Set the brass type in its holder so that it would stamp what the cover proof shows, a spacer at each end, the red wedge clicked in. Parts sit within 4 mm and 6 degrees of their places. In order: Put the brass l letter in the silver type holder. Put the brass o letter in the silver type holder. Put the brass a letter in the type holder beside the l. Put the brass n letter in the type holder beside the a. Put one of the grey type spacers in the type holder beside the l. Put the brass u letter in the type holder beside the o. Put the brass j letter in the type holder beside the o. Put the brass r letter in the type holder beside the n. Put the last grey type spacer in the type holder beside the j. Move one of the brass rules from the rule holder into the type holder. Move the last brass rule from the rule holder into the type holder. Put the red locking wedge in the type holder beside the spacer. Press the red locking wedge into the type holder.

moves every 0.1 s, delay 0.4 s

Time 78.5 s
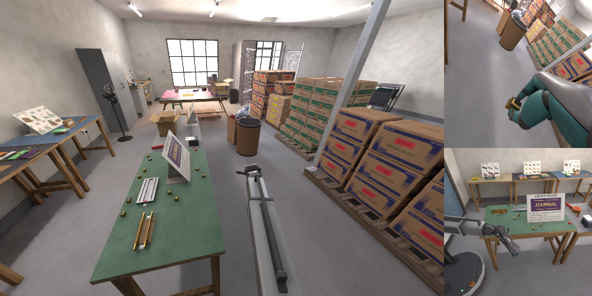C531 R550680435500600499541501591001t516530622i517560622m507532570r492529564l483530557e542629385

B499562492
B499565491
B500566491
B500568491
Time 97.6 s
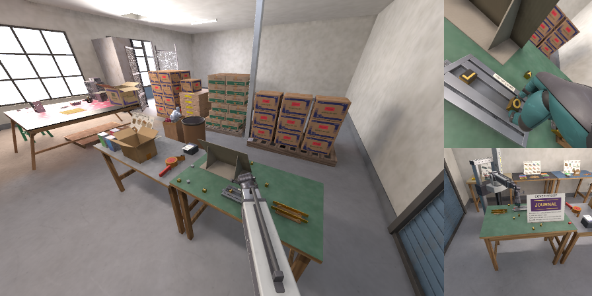C530 R540685415495600492553510584004t515529622i515564622m507533570r492529564l483531556e532631369

R501503501502500499500
R500504500505500497500
R500500501499500500500
hold
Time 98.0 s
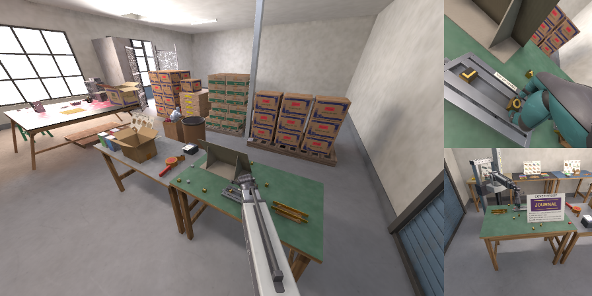C530 R541688415495600492553510584004t515529622i516564622m507533570r492529564l483531556e532633369

hold
hold
hold
hold
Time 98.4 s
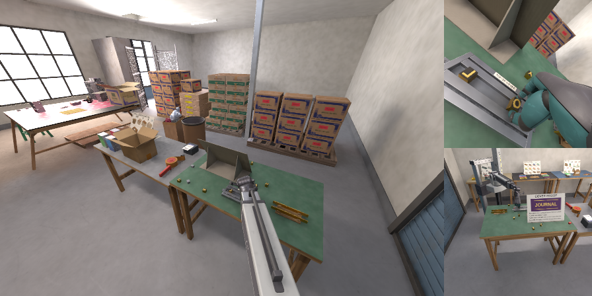C530 R541688415496600494553507584005t515529622i516564622m507533570r492529564l483531556e531634368

R499493500500500501500
R499487498499500501500
R499491498
R500497500
hold
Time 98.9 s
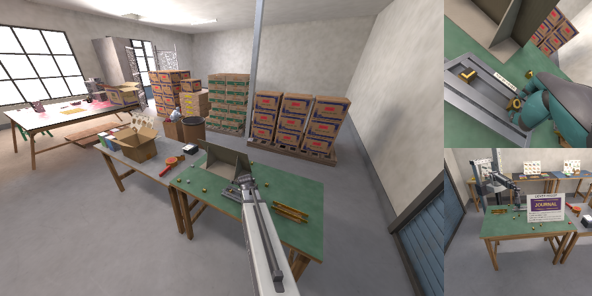C530 R541687415495600493553509584005t515529622i516564622m507533570r492529564l483531556e532633369

hold
R500500501
R501502502500501500500
R502504502
R501505501
